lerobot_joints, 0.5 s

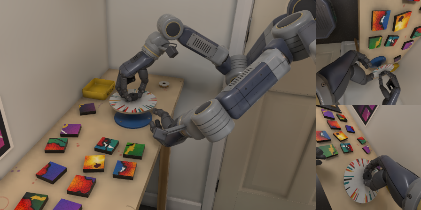R joints 30 38 -45 94 34 -82 -5, 543 -126 85, 0 0 -100, 86 51 1, 21, tips 11 26 124, 25 60 125, 7 65 125, -10 43 56, -22 42 51. L joints -77 80 127 116 -8 -80 64, 445 -15 90, 66 -75 0, 0 0 100, 22, tips 15 -28 124, 24 -66 125, 6 -66 125, -10 -40 66, -21 -39 59. Torso joints 574. Camera 314 640 529, 16 -84 -51, -98 -21 4
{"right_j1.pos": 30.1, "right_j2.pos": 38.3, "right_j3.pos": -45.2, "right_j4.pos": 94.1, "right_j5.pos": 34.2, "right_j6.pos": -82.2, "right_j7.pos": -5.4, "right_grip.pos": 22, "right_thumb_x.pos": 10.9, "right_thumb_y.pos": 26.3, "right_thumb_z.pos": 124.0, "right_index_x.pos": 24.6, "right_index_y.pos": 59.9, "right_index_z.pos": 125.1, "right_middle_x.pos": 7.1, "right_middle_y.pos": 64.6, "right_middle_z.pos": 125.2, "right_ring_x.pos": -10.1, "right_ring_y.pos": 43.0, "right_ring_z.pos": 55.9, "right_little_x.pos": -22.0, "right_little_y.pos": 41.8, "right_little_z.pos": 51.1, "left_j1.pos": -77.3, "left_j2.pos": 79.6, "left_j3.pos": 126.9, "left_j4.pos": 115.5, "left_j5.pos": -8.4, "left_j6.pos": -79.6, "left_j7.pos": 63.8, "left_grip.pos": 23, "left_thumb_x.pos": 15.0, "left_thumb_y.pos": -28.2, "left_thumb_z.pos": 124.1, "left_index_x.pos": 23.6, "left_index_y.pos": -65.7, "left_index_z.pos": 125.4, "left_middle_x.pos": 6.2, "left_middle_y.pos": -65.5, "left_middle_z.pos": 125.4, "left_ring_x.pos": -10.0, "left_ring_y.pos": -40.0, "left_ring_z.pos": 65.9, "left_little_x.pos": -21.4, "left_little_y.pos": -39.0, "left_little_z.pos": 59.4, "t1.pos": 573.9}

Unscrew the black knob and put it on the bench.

{"right_j1.pos": 30.2, "right_j2.pos": 38.5, "right_j3.pos": -45.0, "right_j4.pos": 94.1, "right_j5.pos": 33.9, "right_j6.pos": -82.4, "right_j7.pos": -5.2, "right_grip.pos": 31, "right_thumb_x.pos": 12.4, "right_thumb_y.pos": 21.3, "right_thumb_z.pos": 124.3, "right_index_x.pos": 23.7, "right_index_y.pos": 66.0, "right_index_z.pos": 125.5, "right_middle_x.pos": 6.3, "right_middle_y.pos": 69.5, "right_middle_z.pos": 125.8, "right_ring_x.pos": -10.2, "right_ring_y.pos": 42.7, "right_ring_z.pos": 55.8, "right_little_x.pos": -21.4, "right_little_y.pos": 41.4, "right_little_z.pos": 51.1, "left_j1.pos": -77.3, "left_j2.pos": 79.6, "left_j3.pos": 126.9, "left_j4.pos": 115.6, "left_j5.pos": -8.4, "left_j6.pos": -79.6, "left_j7.pos": 63.7, "left_grip.pos": 23, "left_thumb_x.pos": 14.8, "left_thumb_y.pos": -27.8, "left_thumb_z.pos": 124.3, "left_index_x.pos": 23.6, "left_index_y.pos": -65.3, "left_index_z.pos": 125.5, "left_middle_x.pos": 6.0, "left_middle_y.pos": -65.4, "left_middle_z.pos": 125.5, "left_ring_x.pos": -10.1, "left_ring_y.pos": -40.0, "left_ring_z.pos": 65.3, "left_little_x.pos": -20.8, "left_little_y.pos": -39.1, "left_little_z.pos": 58.9, "t1.pos": 574.0}
